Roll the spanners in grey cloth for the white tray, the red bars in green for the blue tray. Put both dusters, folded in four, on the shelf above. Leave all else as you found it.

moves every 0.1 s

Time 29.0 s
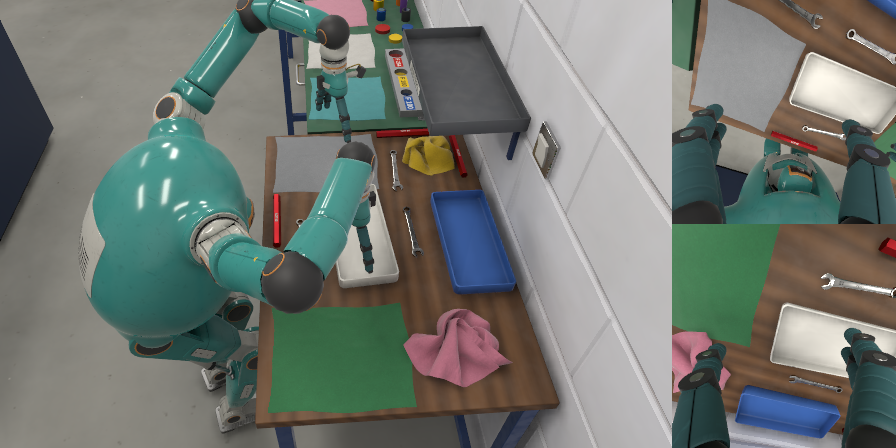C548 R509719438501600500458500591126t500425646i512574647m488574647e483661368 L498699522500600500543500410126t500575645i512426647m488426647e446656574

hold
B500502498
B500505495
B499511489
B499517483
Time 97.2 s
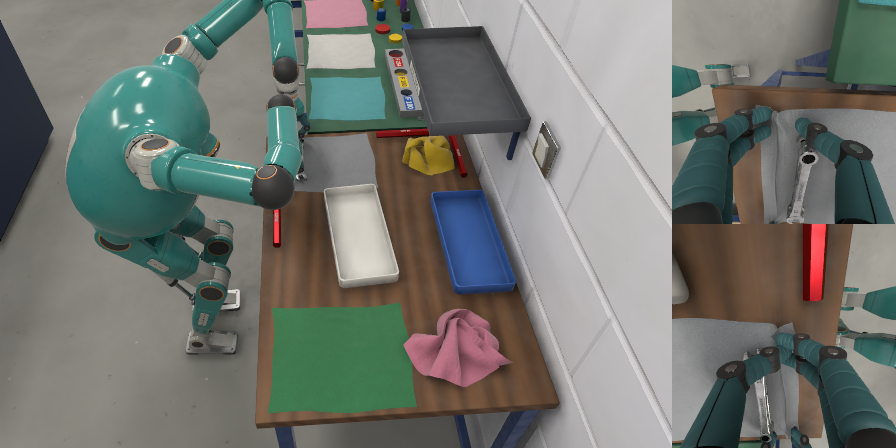C548 R465752525500600500400500493000t500500641i512499644m488501644e466690450 L464756575500600500600500506025t500521645i512478646m488479646e447667642

Lt500498500
Li500503500m500502500
L502501500t500498500m500502500
Lt500498500i500502500m500502500
Li500502500m500502500
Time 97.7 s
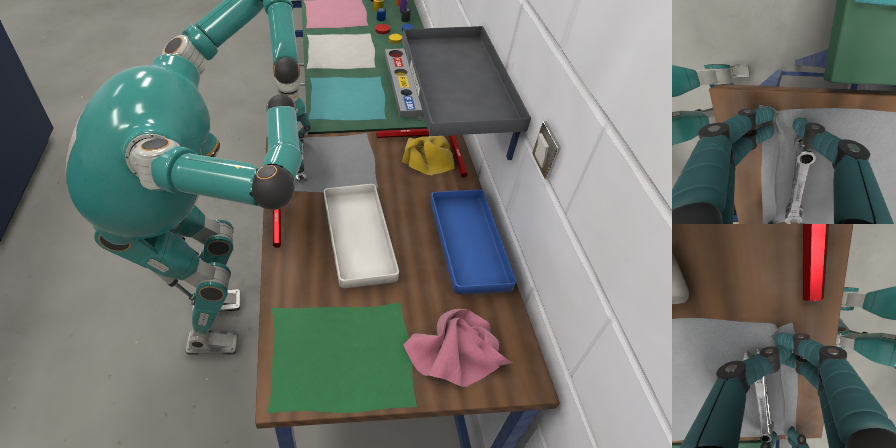C548 R465752525500600500400500493000t500500641i512499644m488501644e466690450 L464756575500600500600500506019t500518644i512482646m488482646e447667642

L501501501t500498500m500502500
Li500502500
L501501501t500498500m500502500
L502501501
Lt500498500i500501500m500502500
Li500502500
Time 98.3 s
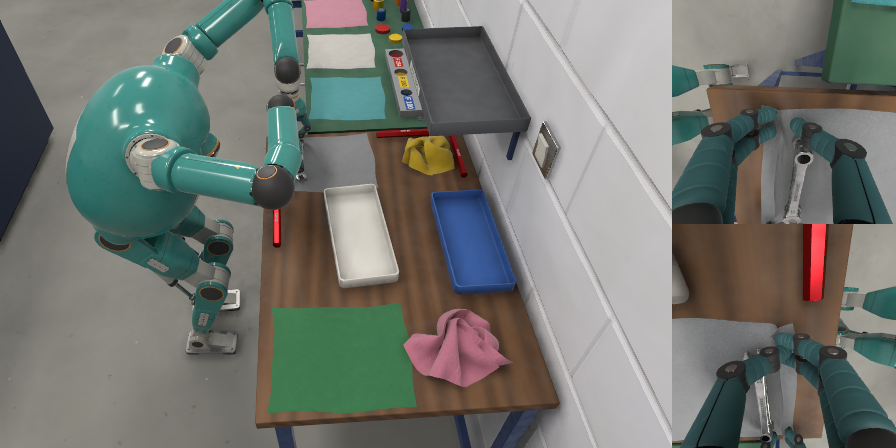C548 R465752525500600500400500493000t500500641i512499644m488501644e466690450 L465756575500600500600500506014t500515644i512484646m488484645e447667642

L500501500
Lt500499500m500501500
Li500501500m500501500
Lt500498499i500502500m500502500
Lt500498499
Lt500498499m500502500
Lt500498500i500501500
Li500501500
Lm500501500
Lt500499500i500501500
Li500501500m500502500
Lt500499500
Li500501500
Lt500498500i500501500
hold
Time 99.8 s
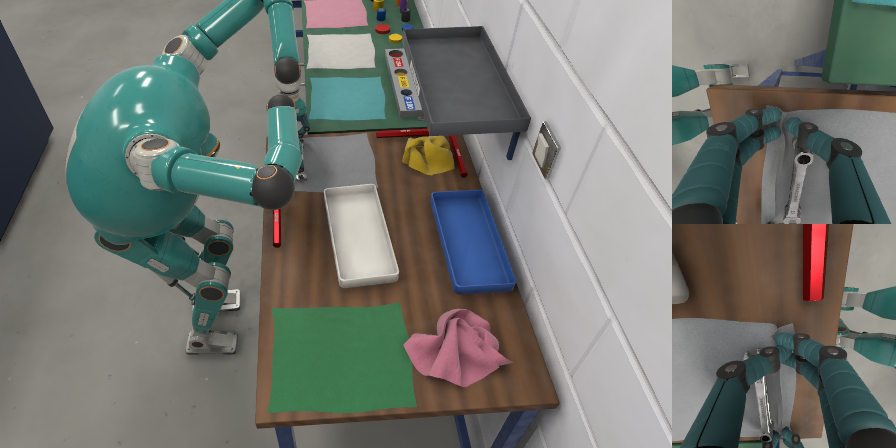C548 R465752525500600500400500493000t500500641i512499644m488501644e466690450 L465756575500600500600500506004t500510644i512489645m488490645e448667642

Li500502500m500501500
hold
Lt500498499
Lm500502500
Li500501500
hold
Li500501500
hold
Lt500498500
hold
Li500501500
Lm500501500
hold
Lt500498499i500501500m500502500
hold
Li500501500
hold
Li500501500
L500500500
L500499500
L500498500
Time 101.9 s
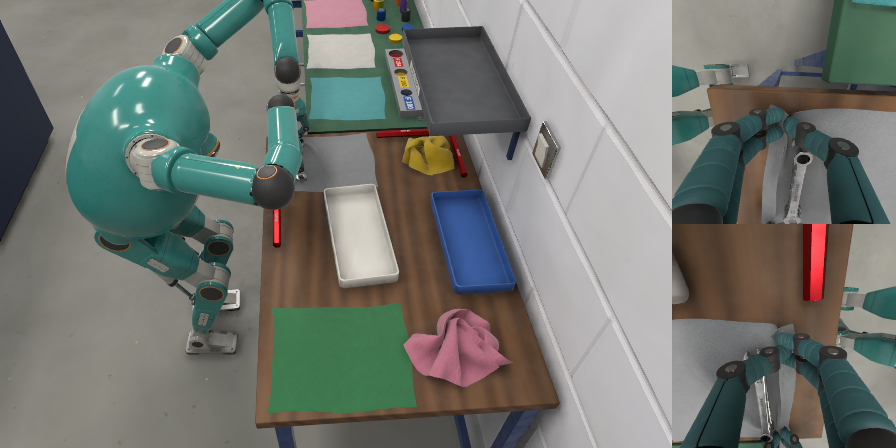C548 R465752525500600500400500493000t500500641i512499644m488501644e466690450 L465756575500600500600500506000t500508644i512492645m488492645e447667642

L500497500i500501500
L500496500t500498500
L501495500
L501495500m500501500
L500495500i500502500m500502500
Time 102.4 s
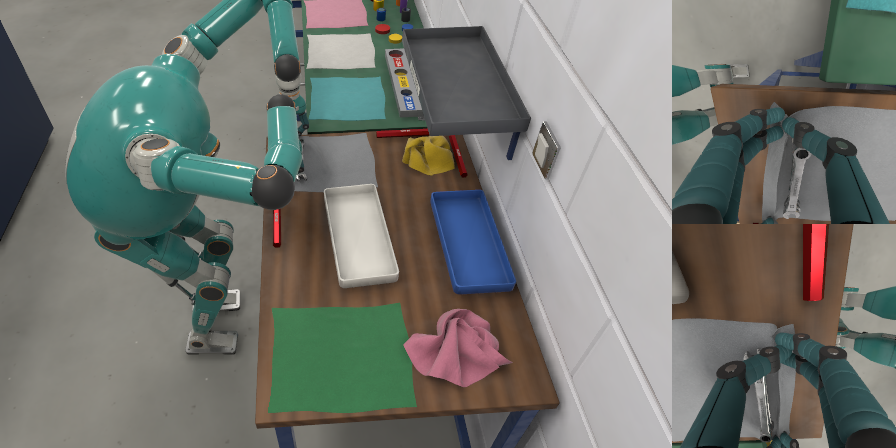C548 R465752525500600500400500493000t500500641i512499644m488501644e466690450 L465754575500600500600500506000t500507644i512493646m488492645e447666642

L500495500t500498499
L500496500
L500497500i500502499m500502499
hold
hold
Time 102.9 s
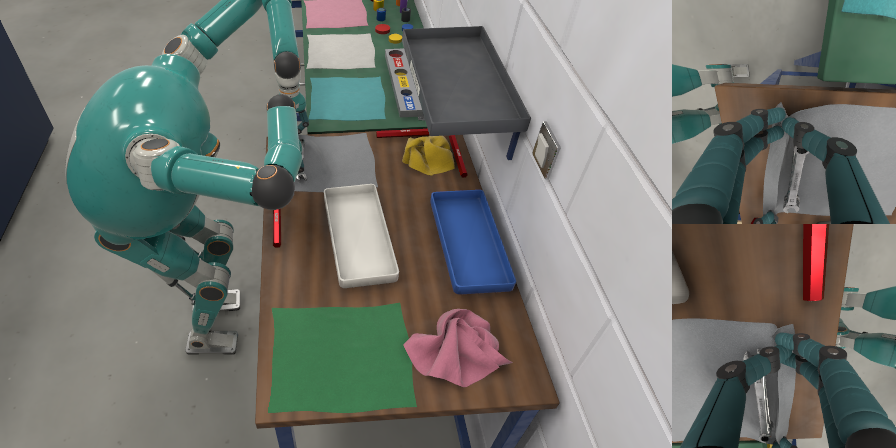C548 R465752525500600500400500493000t500500641i512499644m488501644e466690450 L465752575500600500600500506000t500507644i512493646m488493646e446666642

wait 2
R502498501 L501498500
R505495501 L503496500
R506494500 L504494500
R506494500 L504494500
R507494500 L504495500
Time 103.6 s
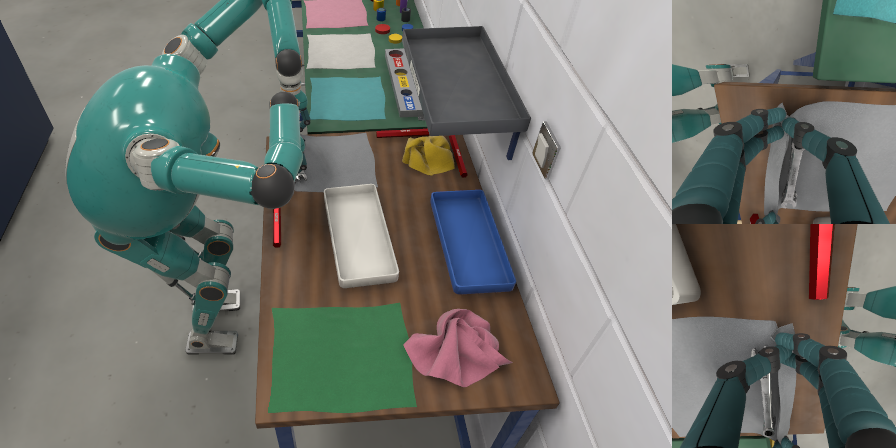C548 R467750525500600500400500493000t500500641i512499644m488501644e466689450 L466750575500600500600500506000t500507644i512494645m488493646e446665643

R508495501 L505495501
R508496501 L506496501
R508496501 L507496500
R509496501 L507496500
R509496501 L507497500
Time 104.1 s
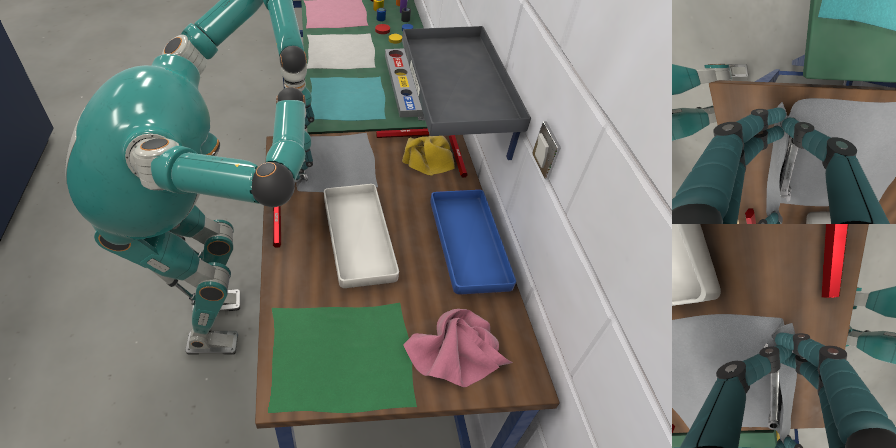C548 R471747525500600500400500493000t500500641i512499644m488501644e466689451 L469747576500600500600500507000t500507644i512494645m488493646e446665642

R509496501 L507498501
R509497501 L507498501
R509498501 L508498501
R510498501e500498500 L508498500
R510499500e500497502 L508499500
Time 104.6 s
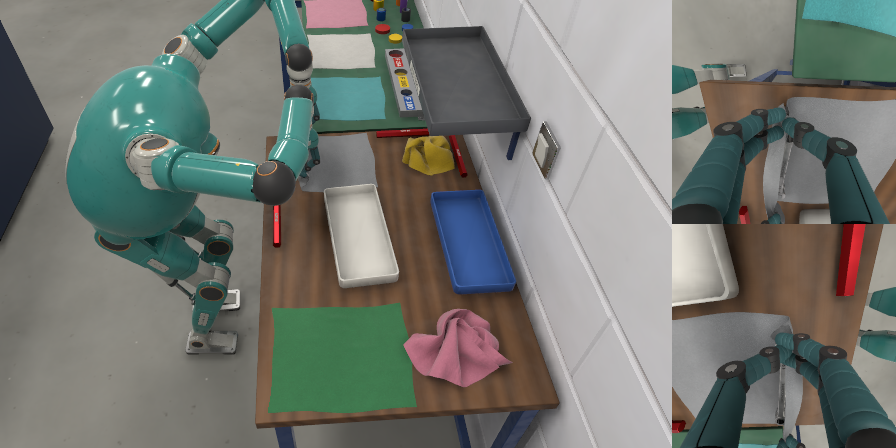C548 R476745526500600500400500493000t500500641i512499644m488501644e466688452 L473746576500600500600500506000t500507644i512494645m488493646e446665642

R510499500 L509499501
R509500501 L509500501
R509499501 L508500500
R509500501 L508500500
R509500501 L508499501e501498497
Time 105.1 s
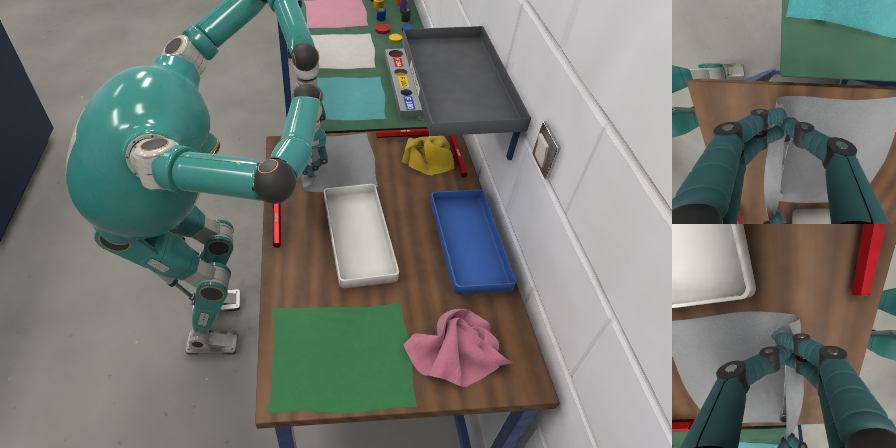C548 R482745526500600500400500493000t500500641i512499644m488501644e467688453 L478746576500600500600500506000t500507644i512494645m488493646e447667641

R506500500 L505500501
R502500500
hold
hold
hold
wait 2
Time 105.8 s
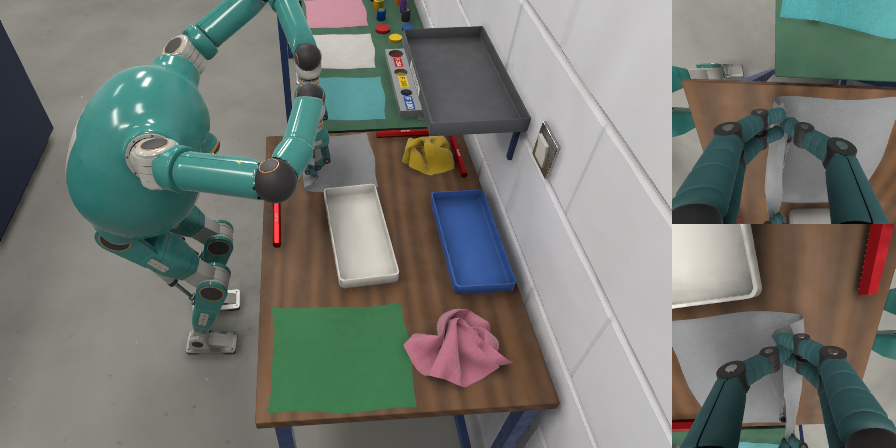C548 R483745526500600500400500493000t500500641i512499644m488501644e467689454 L480746576500600500600500506000t500507644i512494645m488493645e448666641

R504501500 L503501500
R507502500 L506502500
R509503500 L508503500
R509503501 L508503501
R509504501 L507503501
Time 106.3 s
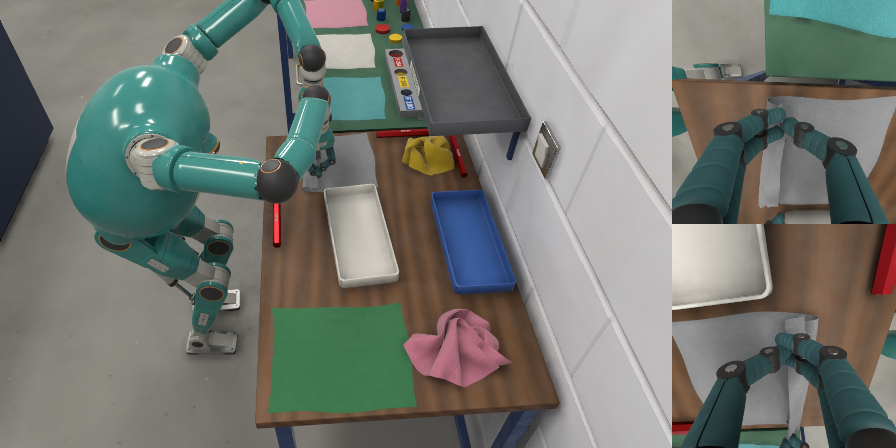C548 R487746526500600500400500493000t500500641i512499644m488501644e467690454 L482747576500600500600500506000t500507644i512494645m488493645e449667640

R508504500 L507504501
R507504500 L507504500
R507505500 L507504500
R507506500 L506505501
R506506500 L505506501
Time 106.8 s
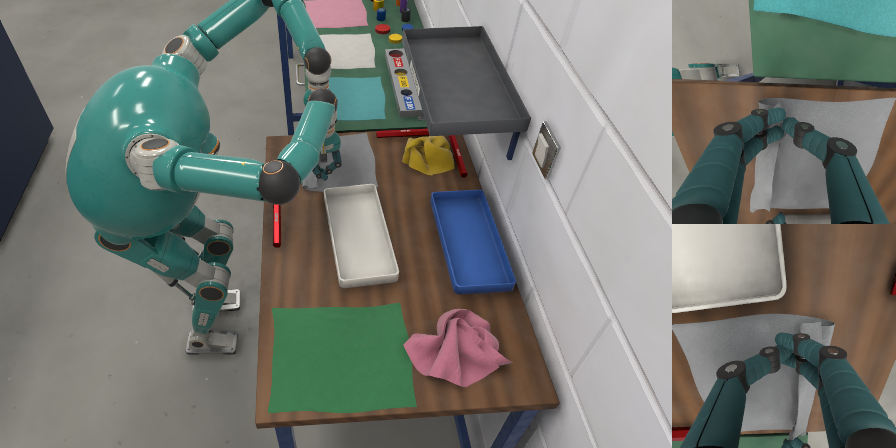C548 R491749526500600500400500493000t500500641i512499644m488501644e468691455 L486750577500600500600500506000t500507644i512494645m488493646e450669639

R505506500t500509495i500493496m500490495 L504505500
R505506500t500503498i500498499m500496498 L504505500
R505506500t500497502i500504502m500501501 L504506500
R504506501t500494502i500506502m500503501 L504505501
R502504500t500494502i500505502m500502501 L503503501
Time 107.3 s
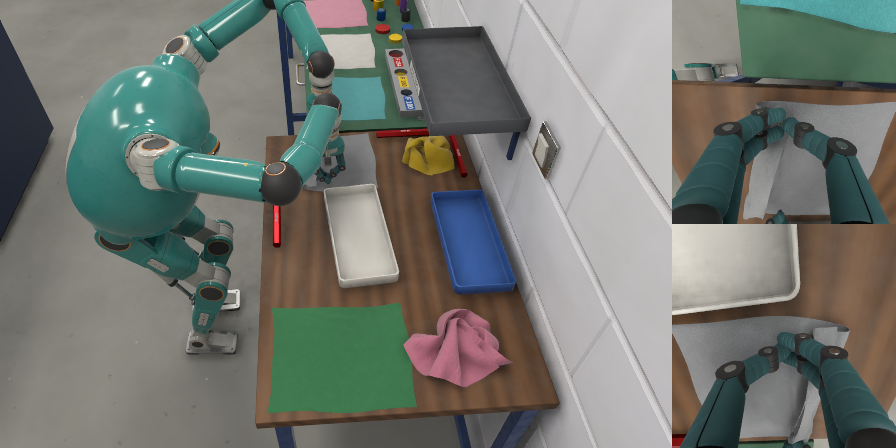C548 R494752527500600500400500493000t500499642i512501645m488504645e469693456 L488752577500600500600500506000t500507644i512494645m488493645e452671638

hold
Rt500494502i500505502m500501501
Rm500502501
hold
R500496499500500504500t500493502i500507502m500503501
R500491498500500509500t500489503i500511503m500507502
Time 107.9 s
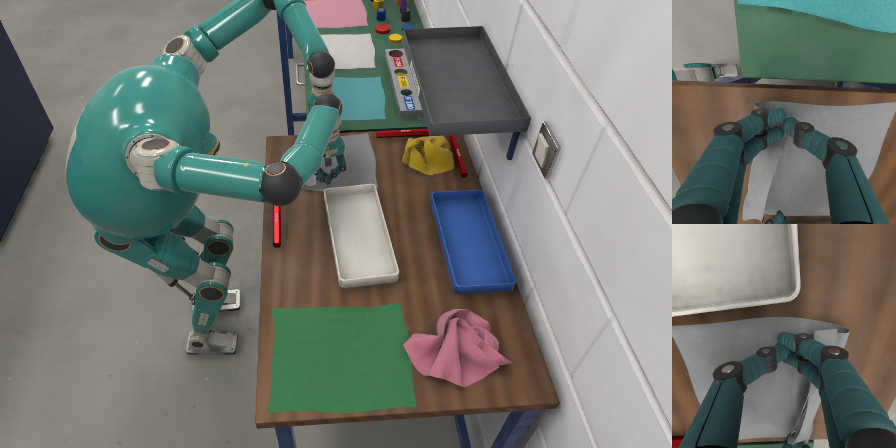C548 R494752526498600500400498493000t500497641i512501645m488504646e469693456 L489752577500600500600500506000t500507644i512494645m488493645e452671638

R499489498499500512500t500486503i500514503m500510501
R498490498499500513500i500511502m500509501
R497493498499500513500t500495501i500506500
R497496498498500514500t500496501i500504500m500505500e504502511
R496499498498500516500t500498501m500503500e505502514
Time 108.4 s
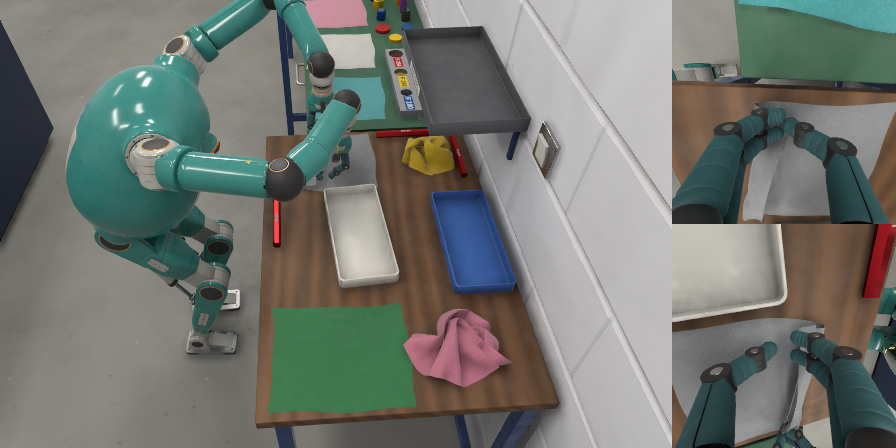C548 R492747525476597499403476493013t500484644i512515647m488514647e471694461 L489752577500600500600500506000t500507644i512494645m488493645e452671638

R495501499499500516500t500497501i500503500m500503500 L500500500
R495502499499500516500m500502500
R494504499498500516500t500498500i500502499m500503499
R494505499498500514500e502506510
R495505499499500510500m500501500e501499507
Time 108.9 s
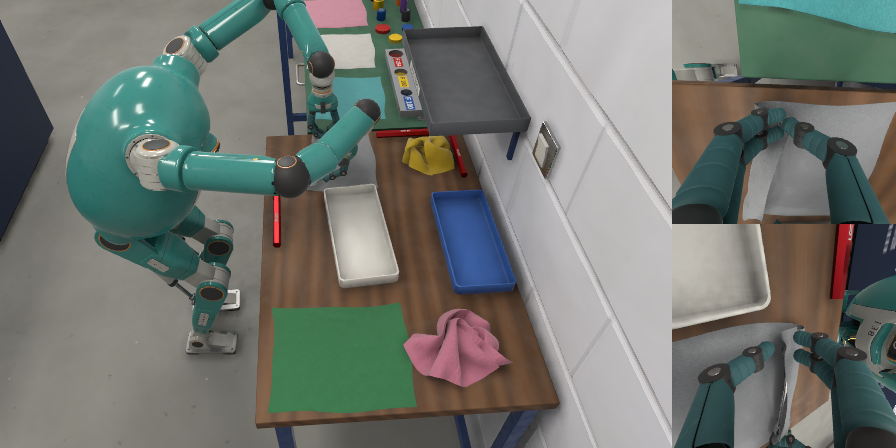C548 R488749524447584496416446494021t500480645i512518647m488518646e473698468 L489752577500600500600500506000t500507644i512494645m488493645e452671638

R495504499500500505500e501498503
R495505499
R496506499
R496506499
R496506500
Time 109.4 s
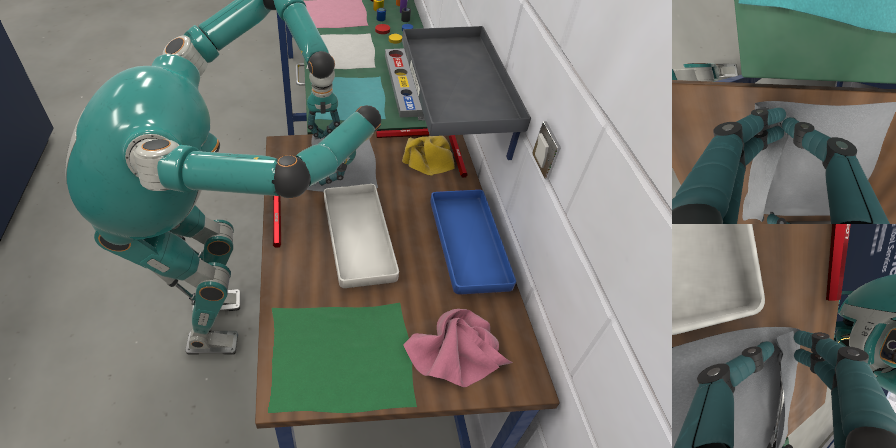C548 R485751524443582496418443494021t500480645i512519647m488519647e473699467 L489752577500600500600500506000t500507644i512494645m488493645e452671638

R496506500
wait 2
R500500500
hold
Rt500503500i500497500m500497500
R499501500t500502499i500498499m500497499
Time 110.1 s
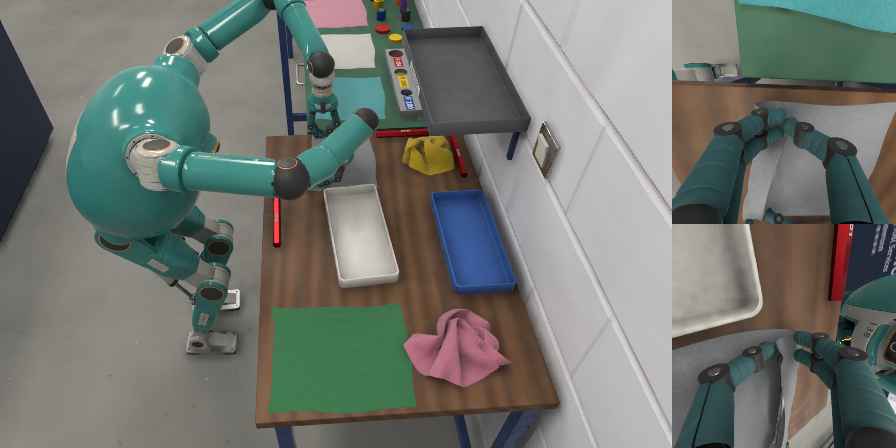C548 R484753524443582496418443494019t500481645i512518647m488518647e473699466 L489752577500600500600500506000t500507644i512494645m488493645e452671638

R498501501t500502500i500497500m500496500
R498501501t500504501i500496500m500496500
R498501501t500503501m500495500
Rt500504500i500496500
R499501500t500502499i500499499
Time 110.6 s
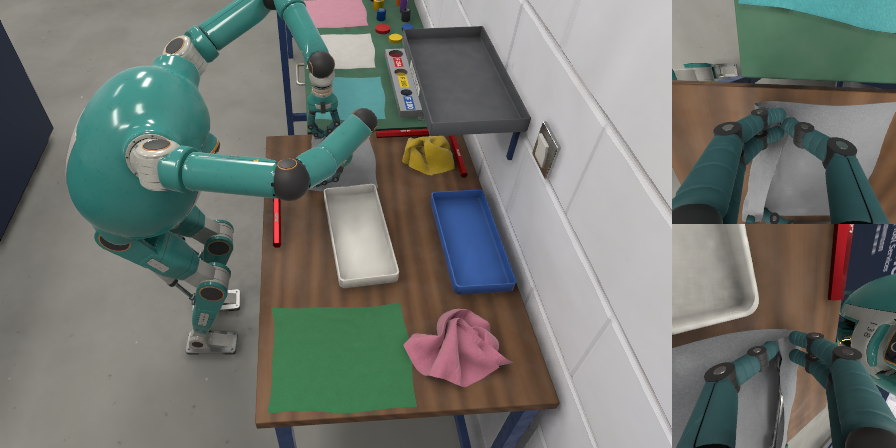C548 R483753524443582496418443494010t500486645i512513646m488513647e473700466 L489752577500600500600500506000t500507644i512494645m488493645e452671638

Rt500505498i500496499m500496499
Rt500508497i500494498m500493497
hold
Rt500505498m500493498
Rt500503499i500497499
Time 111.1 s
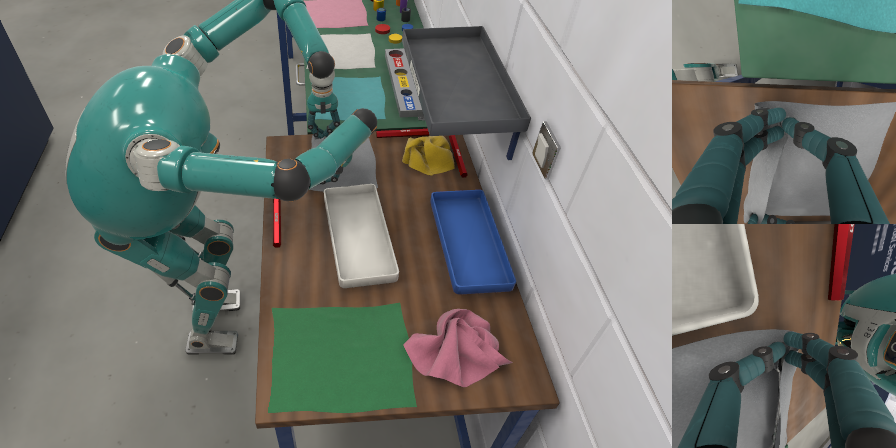C548 R483753524443582496418443494000t500493643i512508645m488507645e473700466 L489752577500600500600500506000t500507644i512494645m488493645e452671638

hold
Ri500499500
Rt500500501
Rt500499501i500501501m500499500
Ri500500501
Rt500501500
Ri500499500m500498500
hold
hold
Ri500499500
Rm500498499
Rt500502500
hold
Ri500499499m500497499
Rt500502499i500498499
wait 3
R501497501500500498500
R501493501500500496500
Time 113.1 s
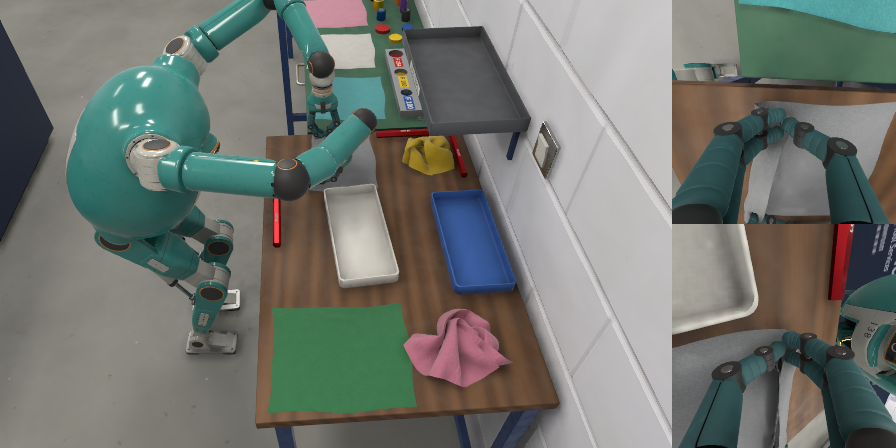C548 R483753524444583496418444494000t500493644i512506645m488506646e473699466 L489752577500600500600500506000t500507644i512494645m488493645e452671638

R501491500500500495500
R501491500500500495500
R503491501501500495500
R504492501501500494500
R506494501500500494500
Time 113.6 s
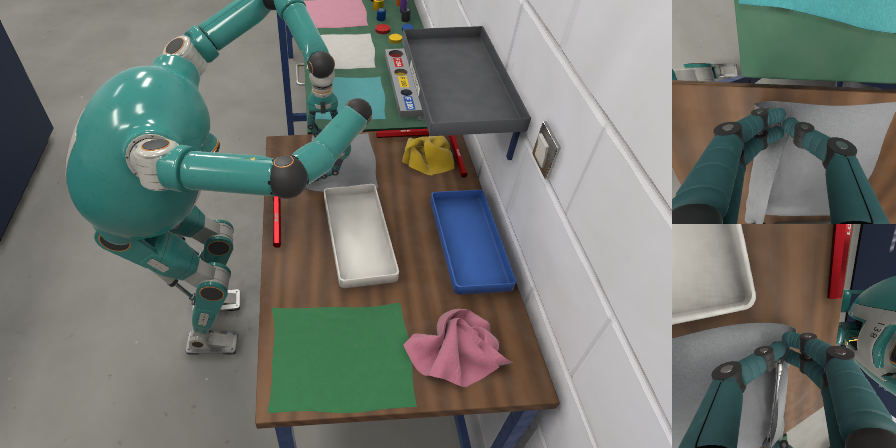C548 R485749525451587497413451494000t500493644i512506645m488506646e472695464 L489752577500600500600500506000t500507644i512494645m488493645e452671638

R507495500500500494500
R508496500501500494500
R508498500501500495500e499494499
R508500501500500495500e499492501
R508500501500500494500e499494500
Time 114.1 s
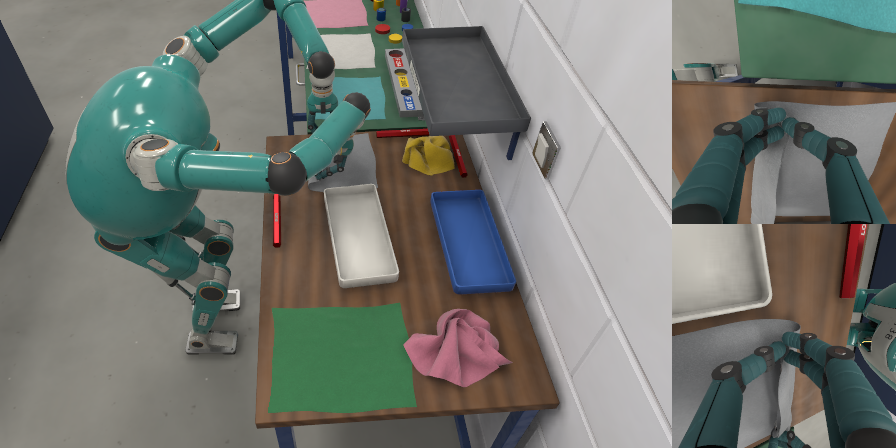C548 R489747525462592497408462494000t500493644i512506645m488506646e471692464 L489752577500600500600500506000t500507644i512494645m488493645e452671638

R508501501501500495500
R507504500501500496500
R506505500500500496500
R505505501500500496500
R505505501500500497500
